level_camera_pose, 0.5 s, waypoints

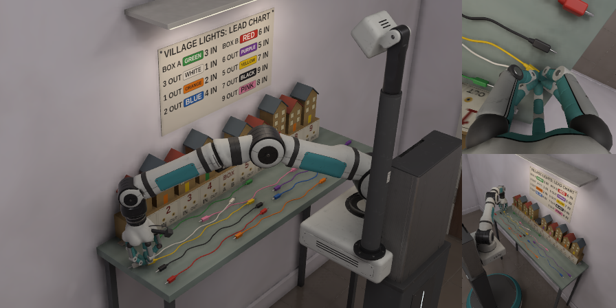R -245 1346 1672, 12 99 4, -95 12 -30, 7, tips 0 -12 144, 9 -4 143, 8 7 143, -8 9 144, -9 -3 143. Base. Camera 2229, 1 50 86, 100 -1 0
R439837668512599504405512470007t500500500i500500500m500500500r500500500l500500500 B500500500

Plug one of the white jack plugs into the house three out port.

R439830668512599504405512470008t500498501i502501501m499502501r501500500l498499502
